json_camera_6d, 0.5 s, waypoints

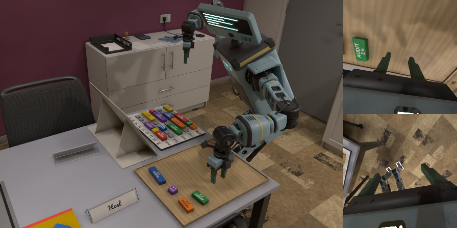R 101 -370 2097, -3 87 49, 16 -48 86, 110. L 199 271 1333, -3 87 50, 79 -29 54, 48. Base. Camera 945, 4 -87 -50
{"right": {"position": [0.101, -0.370, 2.097], "rotation": [-0.986, -0.108, 0.127, 0.163, -0.478, 0.863], "gripper": 0.110}, "left": {"position": [0.199, 0.271, 1.333], "rotation": [-0.612, -0.407, 0.678, 0.790, -0.286, 0.542], "gripper": 0.048}, "base": [0.000, 0.000, 0.000]}

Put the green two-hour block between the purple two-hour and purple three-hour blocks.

{"right": {"position": [0.101, -0.370, 2.097], "rotation": [-0.986, -0.108, 0.127, 0.163, -0.479, 0.863], "gripper": 0.110}, "left": {"position": [0.198, 0.270, 1.333], "rotation": [-0.613, -0.405, 0.678, 0.790, -0.285, 0.543], "gripper": 0.048}, "base": [0.019, 0.013, 0.000]}
